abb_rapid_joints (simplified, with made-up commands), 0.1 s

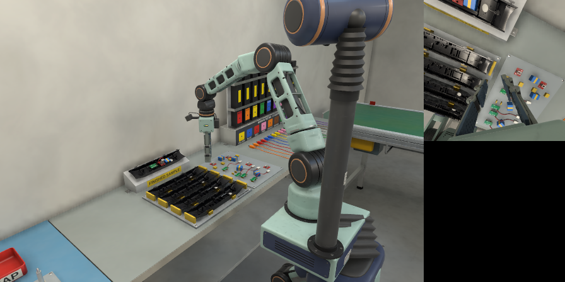R joints 24 31 19 92 -11 59 -42, 545 -97 890, 0 1 -100, 63 -78 0, 40. Torso joints 254. Base. Camera -306 800 1448, 63 -68 -37, -74 -67 -3
MoveAbsJ [24.4,30.9,18.6,91.8,-10.6,59.0,-41.5], v10, fine, tool0;
g_MoveTo 40.0;
Set_torso [254.1];
Set_base [0.0,0.0,0.0];

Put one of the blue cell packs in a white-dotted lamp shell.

MoveAbsJ [25.1,32.9,15.8,88.1,-9.5,60.4,-36.2], v200, fine, tool0;
Set_base [0.1,-0.1,0.0];
